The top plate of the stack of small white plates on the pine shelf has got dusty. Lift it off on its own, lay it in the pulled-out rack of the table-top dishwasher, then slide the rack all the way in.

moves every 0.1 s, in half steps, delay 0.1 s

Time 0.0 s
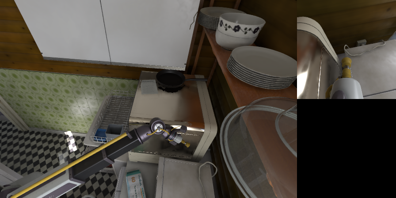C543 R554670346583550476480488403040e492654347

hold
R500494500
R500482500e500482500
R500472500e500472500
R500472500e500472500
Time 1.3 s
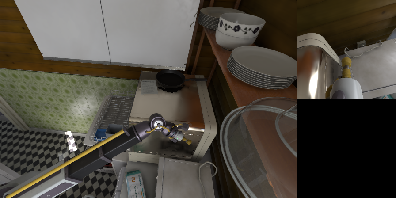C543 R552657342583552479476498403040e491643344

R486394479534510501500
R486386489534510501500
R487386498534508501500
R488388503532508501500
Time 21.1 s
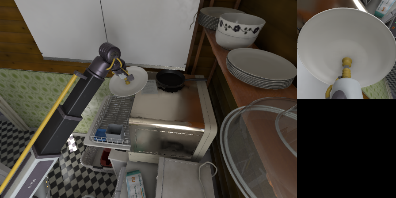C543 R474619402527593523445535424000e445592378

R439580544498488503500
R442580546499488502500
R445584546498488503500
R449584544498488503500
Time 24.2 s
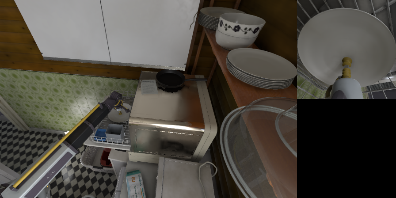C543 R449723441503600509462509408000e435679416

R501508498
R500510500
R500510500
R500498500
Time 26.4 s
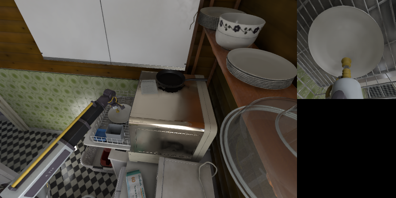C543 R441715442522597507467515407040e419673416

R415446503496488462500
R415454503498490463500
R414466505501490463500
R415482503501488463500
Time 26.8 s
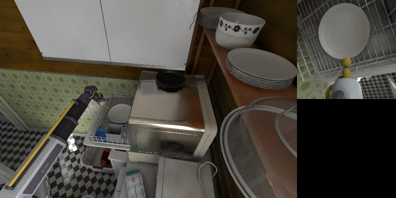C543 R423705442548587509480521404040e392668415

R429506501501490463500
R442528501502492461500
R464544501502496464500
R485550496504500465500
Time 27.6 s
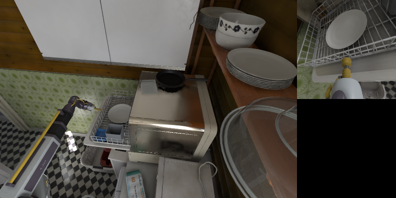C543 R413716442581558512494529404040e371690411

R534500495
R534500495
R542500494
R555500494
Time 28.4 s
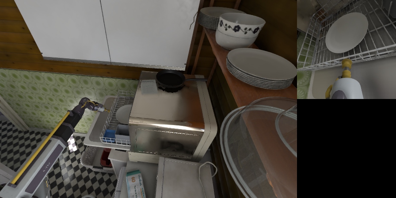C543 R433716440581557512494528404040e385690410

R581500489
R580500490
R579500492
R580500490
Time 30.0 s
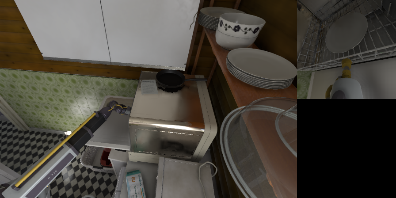C543 R481716434581557512494528404040e429690407

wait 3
R504500501
R507500500
R508502499
R508502499
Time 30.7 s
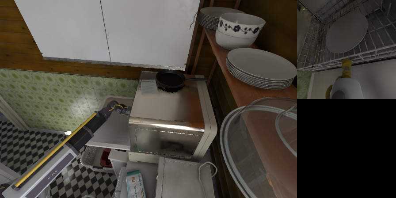C543 R482716434581557512494528404040e429690407

R508500499
R508500499
R508500499
R508500499
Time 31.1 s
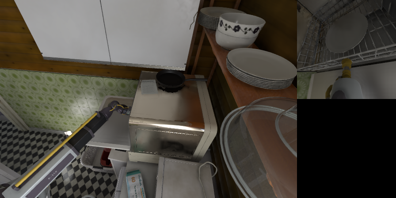C543 R483716434581557512494528404040e431690407

R508500499
R508500499
R507500500
R507500500
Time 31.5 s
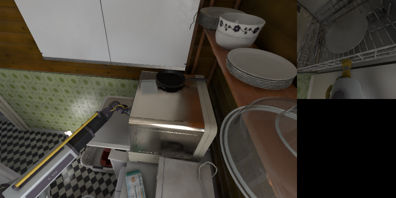C543 R485716434581557512494528404040e432690407

R508500499
R510502500
R510502500
R510502500
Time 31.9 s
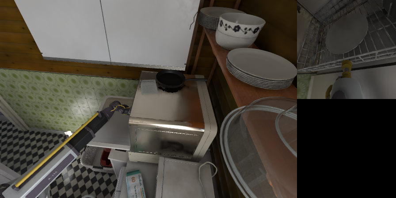C543 R486716434581557512494528404040e433690407

R500500500
hold
hold
hold
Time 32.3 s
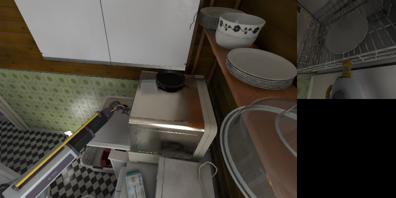C543 R485716434581557512494528404040e432690407

hold
hold
R492500501502498504500
R478498503502498507500
R461492505506498512500
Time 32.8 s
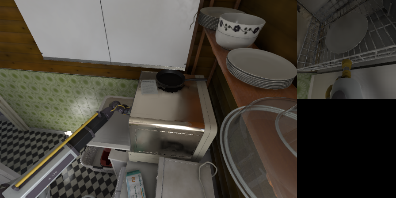C543 R484715434580558513494529404040e432690407

R450486507510500520500
R446482504511504528500
R448478506512506534500
R450474507512506534500
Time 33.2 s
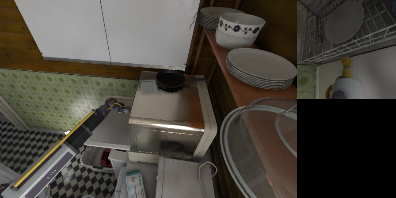C543 R474712435570569516488534407040e427683406

R451470505511506536500
R454468505509508537500
R456464505509510534500
R459460504505508529500
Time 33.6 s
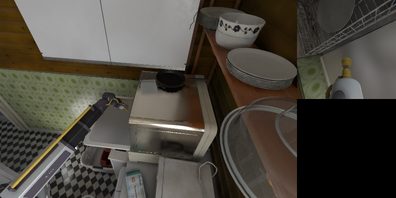C543 R463705436549585519472536411040e426669406

R464460505503506525500
R474466505502502517500
R483476502501500508500
R491486498
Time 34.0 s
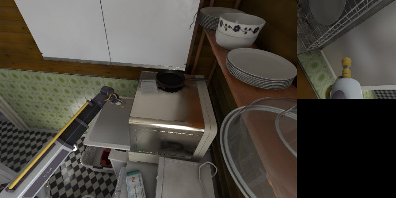C543 R457698437538590520465534412040e426662407

hold
R500500500
hold
hold
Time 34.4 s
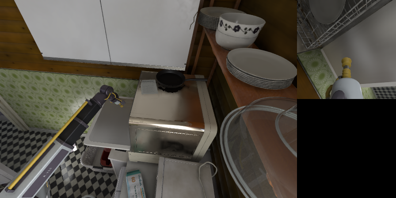C543 R456697437538591520465533412040e425660407

hold
hold
hold
hold
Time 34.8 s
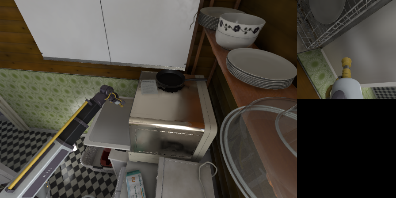C543 R456697437538591520465533412040e425660407

hold
hold
hold
hold
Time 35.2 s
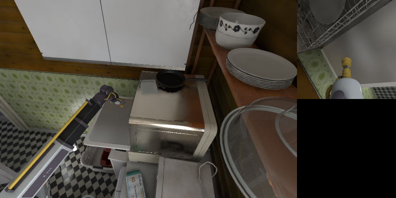C543 R456697437538591520465533412040e425660407

done
